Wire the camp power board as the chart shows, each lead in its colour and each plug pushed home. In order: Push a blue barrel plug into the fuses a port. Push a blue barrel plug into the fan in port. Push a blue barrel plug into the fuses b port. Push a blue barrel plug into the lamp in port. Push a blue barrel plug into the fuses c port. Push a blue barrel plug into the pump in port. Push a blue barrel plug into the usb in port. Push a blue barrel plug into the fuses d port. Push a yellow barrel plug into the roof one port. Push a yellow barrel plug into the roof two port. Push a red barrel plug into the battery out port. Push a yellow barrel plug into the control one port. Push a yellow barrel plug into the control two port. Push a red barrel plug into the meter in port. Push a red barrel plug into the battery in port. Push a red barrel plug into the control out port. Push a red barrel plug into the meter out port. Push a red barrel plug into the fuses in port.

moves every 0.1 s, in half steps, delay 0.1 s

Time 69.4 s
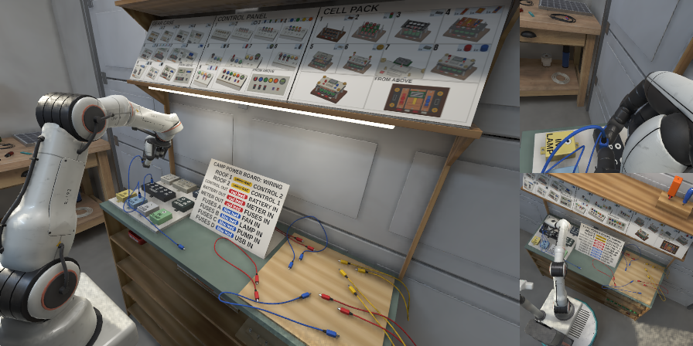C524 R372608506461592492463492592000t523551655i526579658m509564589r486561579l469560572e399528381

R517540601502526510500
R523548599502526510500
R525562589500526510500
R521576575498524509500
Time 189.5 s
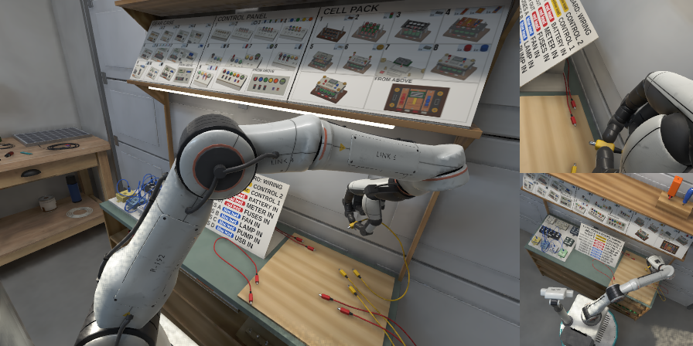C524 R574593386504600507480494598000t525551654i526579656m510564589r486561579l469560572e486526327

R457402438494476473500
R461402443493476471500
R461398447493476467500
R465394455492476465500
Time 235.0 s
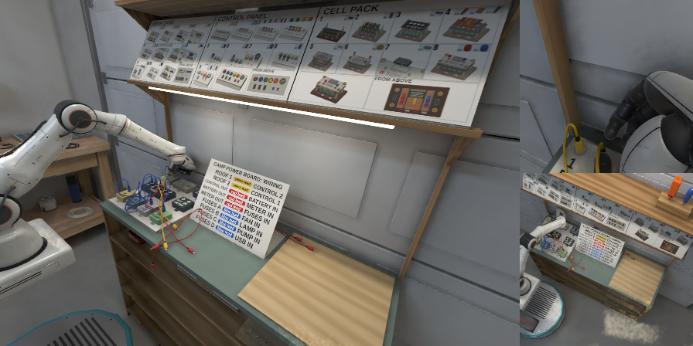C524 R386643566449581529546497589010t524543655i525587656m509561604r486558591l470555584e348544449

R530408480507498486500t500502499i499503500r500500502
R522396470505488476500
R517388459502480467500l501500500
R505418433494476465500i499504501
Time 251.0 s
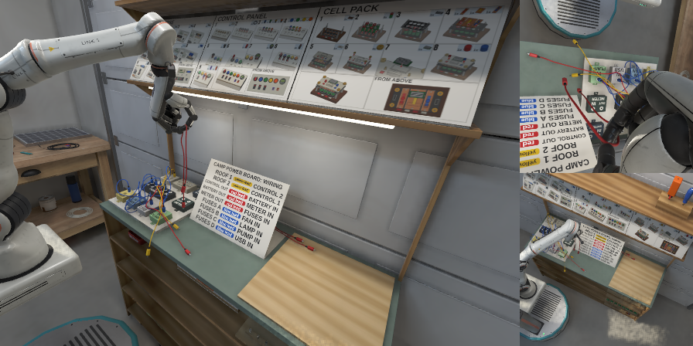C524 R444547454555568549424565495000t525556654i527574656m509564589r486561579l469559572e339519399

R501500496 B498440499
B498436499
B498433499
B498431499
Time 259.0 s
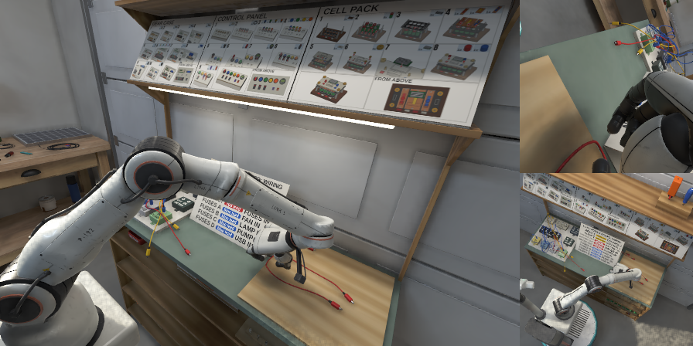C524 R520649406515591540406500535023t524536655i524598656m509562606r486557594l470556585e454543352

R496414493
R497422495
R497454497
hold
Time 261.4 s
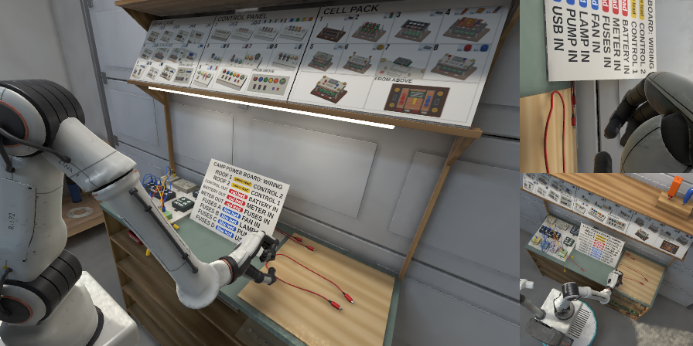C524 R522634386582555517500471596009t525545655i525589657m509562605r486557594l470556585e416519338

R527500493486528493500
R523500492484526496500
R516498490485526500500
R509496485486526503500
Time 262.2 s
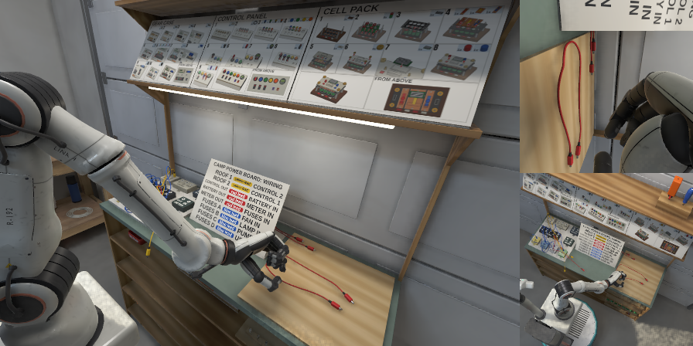C524 R527636377578556472539490591009t525545655i525589657m509562605r486557594l470556585e407517342

R485496473495522514500
R489496474498522517500
R499496478504522517500
R505496480506522517500
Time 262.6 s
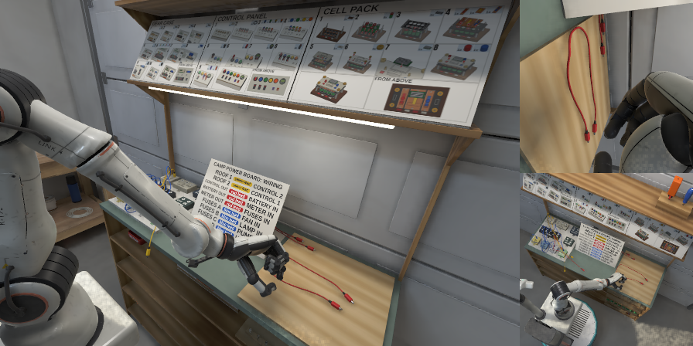C524 R524636370565564460555497584009t525545655i525589657m509562605r486557594l470556585e401516341

R509494479509520518500
R509494477513518517500
R507496480514516515500
R506498484511514512500
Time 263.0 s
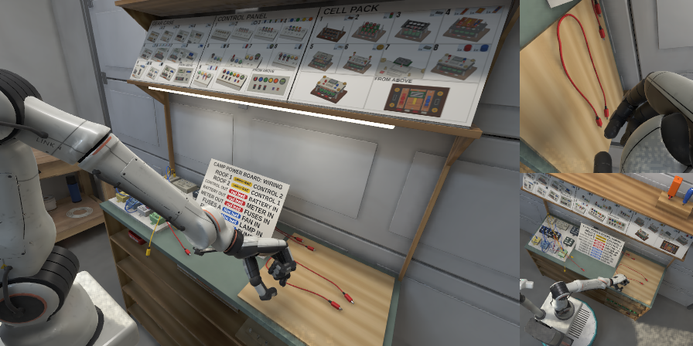C524 R524636365550575457566499575009t525545655i525589657m509562605r486557594l470556585e400516340

R504498491
R499500496502502501500
R500498500
R500498500
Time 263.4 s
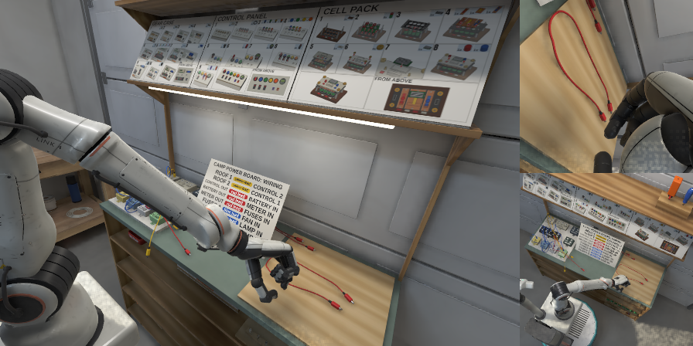C524 R525636363544579458570499572009t525545655i525589657m509562605r486557594l470556585e401516340

hold
hold
B500502500
B500508500
B500518500
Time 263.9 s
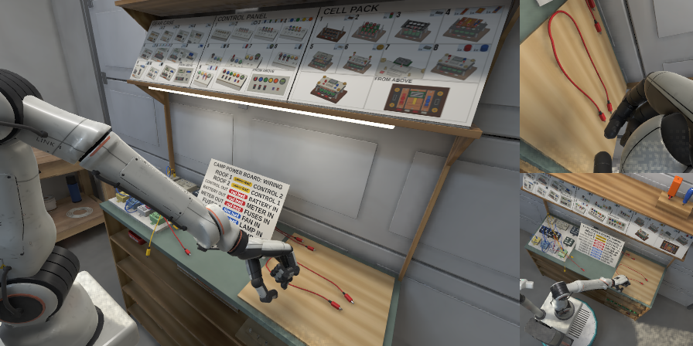C524 R525636363544579458570499572009t525545655i525589657m509562605r486557594l470556585e400516340

B501528500
B501537500
B501544501
B501550501
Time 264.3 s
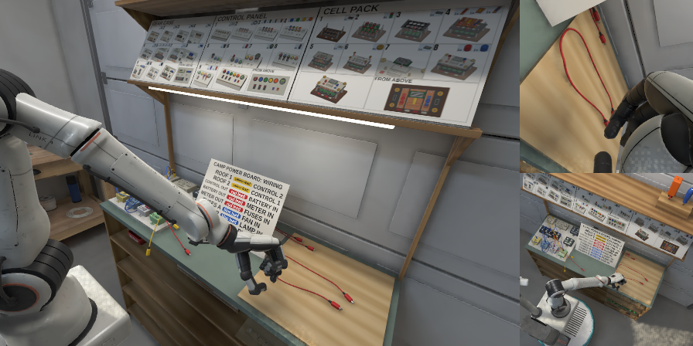C524 R515636370544579458570499572009t525545655i525589657m509562605r486557594l470556585e391516347

B501556500
B501561500
B501565501
B502567501
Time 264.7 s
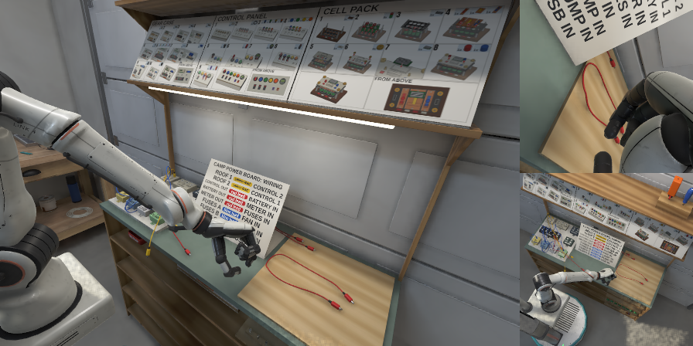C524 R496637384544579458570499572009t525545655i525589657m509562605r486557594l470556585e372516361

B502569500
B502568500
B501567501
B501563501
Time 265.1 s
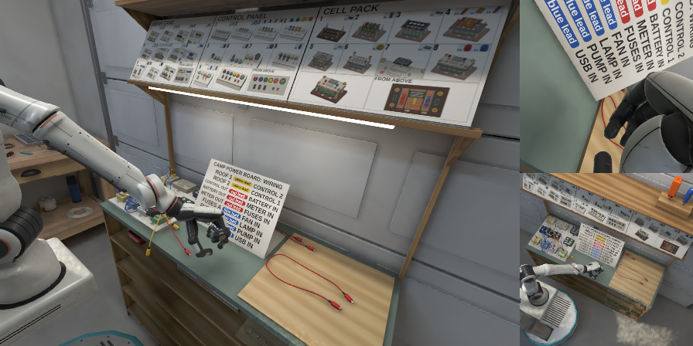C524 R471636402545579458570499572009t525545655i525589657m509562605r486557594l470556585e347516378

B501558500
B501552500
B501547500
B501540501
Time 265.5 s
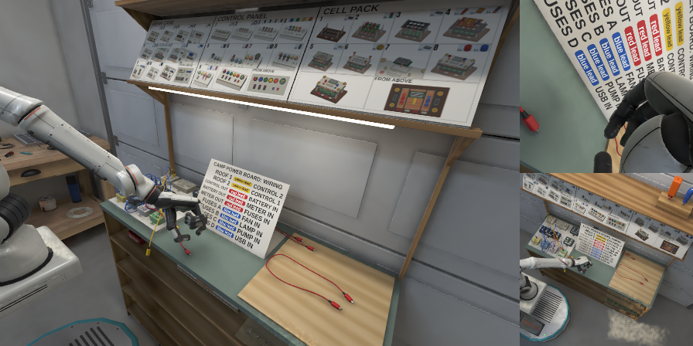C524 R450636417545579458569499572009t525545655i525589657m509562605r486557594l470556585e326516393

B501531501
B500522500
B500512500
hold
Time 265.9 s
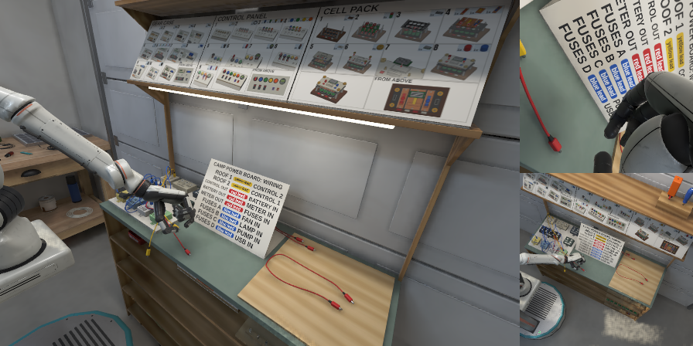C524 R438636426545579458569499572009t525545655i525589657m509562605r486557594l470556585e315516402

hold
hold
hold
R503514497495502497500
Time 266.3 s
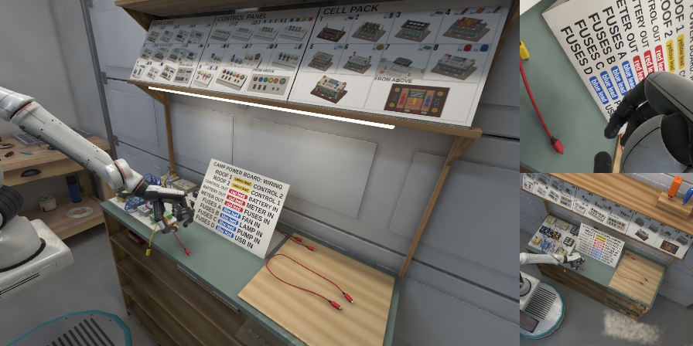C524 R438636426545579458569499572009t525545655i525589657m509562605r486557594l470556585e314516402

R509532496490504492500
R513546495487506489500
R513550495488504484500
R511552495488502484500
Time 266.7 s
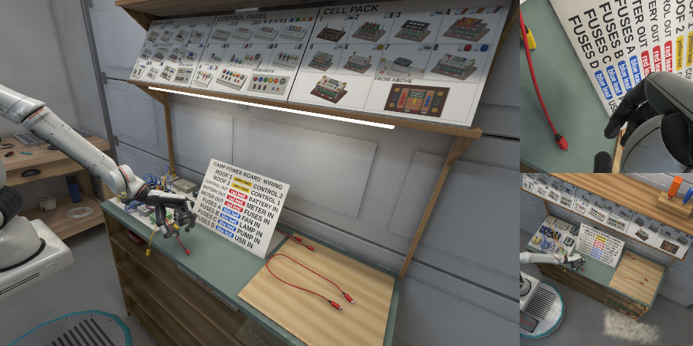C524 R440642425547574452572500570009t525545655i525589657m509562605r486557594l470556585e321517405

R511554495490500484500
R509556496493498487500
R503556497494498493500
R501544498
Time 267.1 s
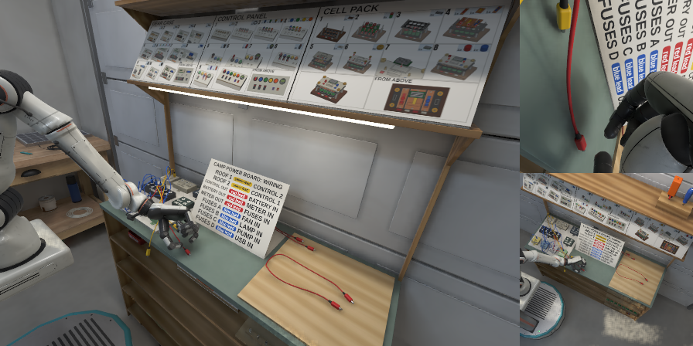C524 R443654424554566447572497569009t525545655i525589657m509562605r486557594l470556585e335522411

R502532500496500501500
R500516500
R498504500
hold
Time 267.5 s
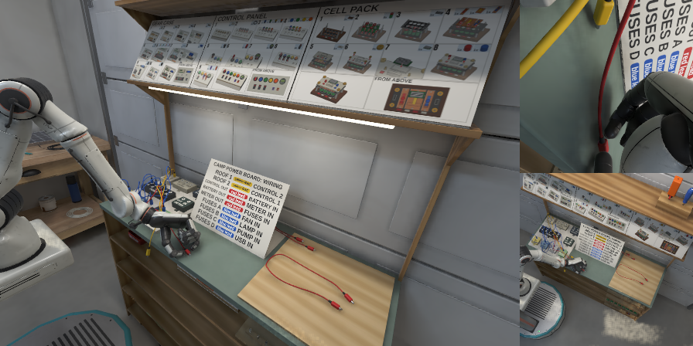C524 R444661423554564445572499569009t524545655i525589657m509562605r486557594l470556585e343525415

hold
Rt501503500i500497500
Rt500505500i500494500
hold
Rt500503500i500494500
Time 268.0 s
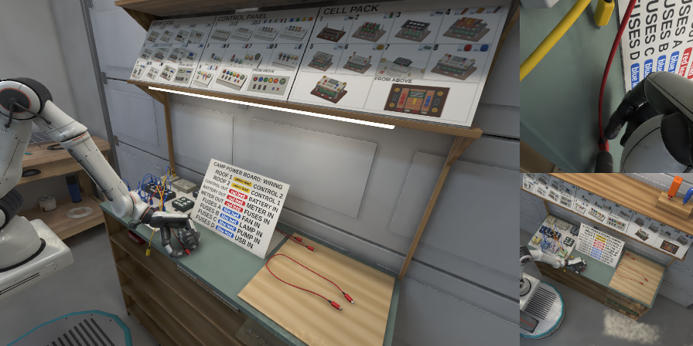C524 R444661423554564445572499569005t524547655i525586657m509562605r486557594l470556585e343525415

Rt501502500i501494500
Rt500502500i501494500
Rt500503500i501494499
Rt501503498i501495497m500500499r500500499l500500499
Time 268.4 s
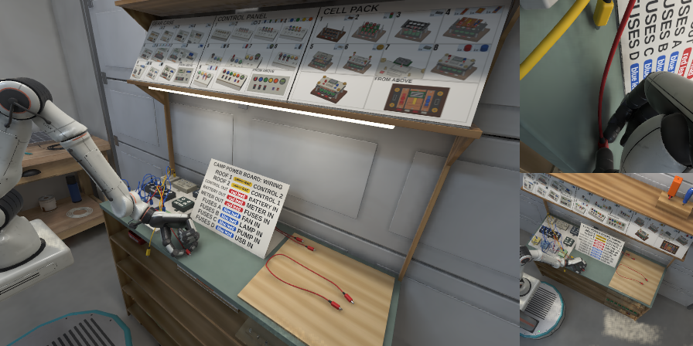C524 R444661424554564445572499569000t524550655i526581658m509562605r486557594l470556585e343525415

Rt501508495i501491494m500500496r500500496l500500496
Rt501512493i502488492m500500495l501500496
Rt501511495i502489494m500500495r500500496l501501496
Rt501510496i502490495m500500495r500500496l501501496
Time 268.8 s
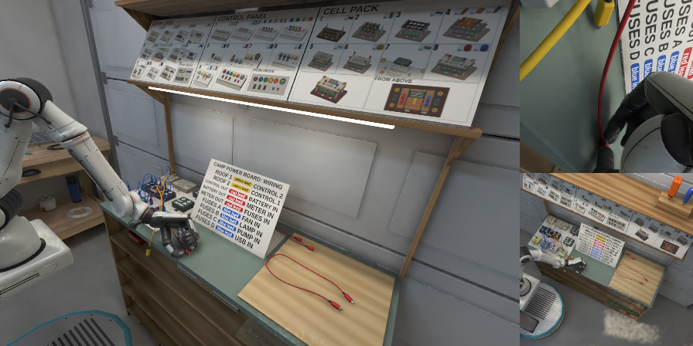C524 R444661423554564445572499569000t524552654i526579656m509562602r486557590l470556581e343525415

Rt502511495i502489494m500500496r500500496
Rt502512495i503488494m500500496r500501496l500501497
Rm500500496r499501496l500501497
R500498498m500500496r499501496l500501497
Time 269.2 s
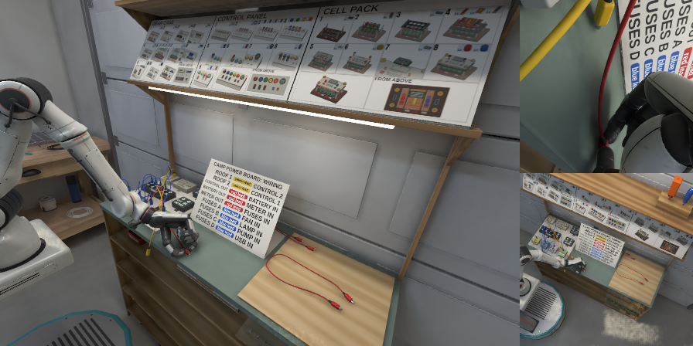C524 R444661423554564445572499569000t524552654i526580656m509562596r486557586l470557577e343525415

R500486498501500498500i501487493m500500496r499501496l500501497
R501468498503500495500m500501497
R509446496504500491500t501508496i500491495m500501497r500502498l500501498
R518434491505502486500t501505498i501494497m500502498r500502498
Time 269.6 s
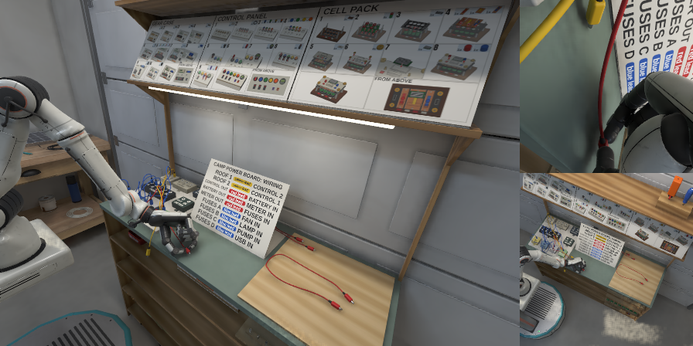C524 R444658423555564446572497569000t524552654i526580657m509562591r486558581l469558573e340524413

R530432489504506485500l500501499
R538434487504506485500r499502499
R542436486505506486500
R543436483503506487500
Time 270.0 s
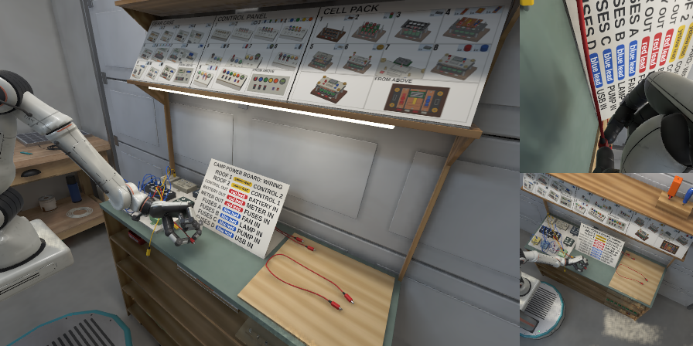C524 R450643421560560447573486567000t524551654i526580657m509564589r486560579l469560572e334521410

R544436485503508485500
R546438485504508485500
R545440483503506485500t501507497i501493497
R545442481503506485500t501505498i501494498
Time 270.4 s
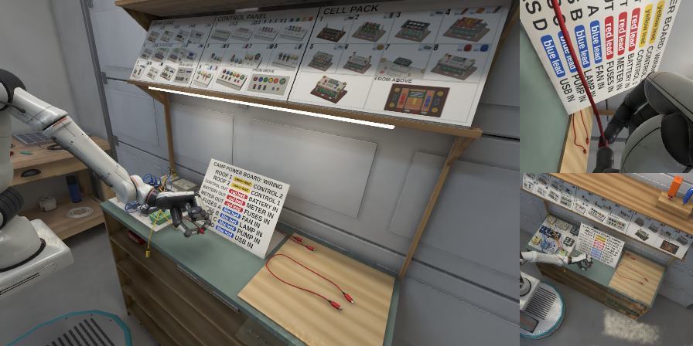C524 R461629418563555445575476562000t524551654i526580657m509564589r485561579l469560572e331520408

R547440482503506485500
R547440482503506485500i501494497
R547442480503506485500t501506497
R549442480503506485500t501507497i501492496
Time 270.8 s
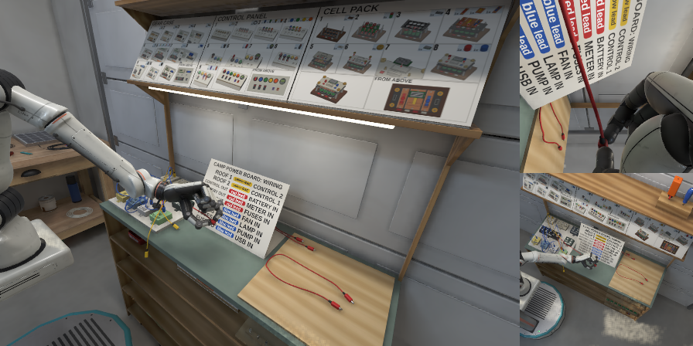C524 R471616414566550444575467558000t525551654i526579657m509564589r485561579l469560572e332520407

R548442478503506485500t501506498i501494497
R548442478503506485500
R549444480503506485500t501507497i501493496
R548444478501506485500t501506497i501494497
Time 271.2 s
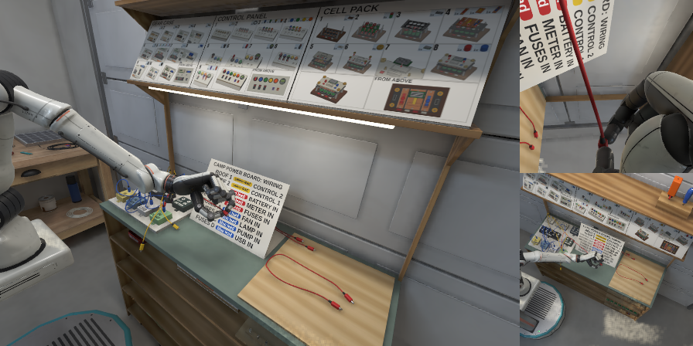C524 R482604409568545442573458554000t525551654i526579657m509564589r485561579l469560572e335521406

R548442476501506485500t501507497
R548442476503504485500t501508496i501492496
R550442476503504485500t501510496i502491496
R550442476501506485500t501511496i502490495
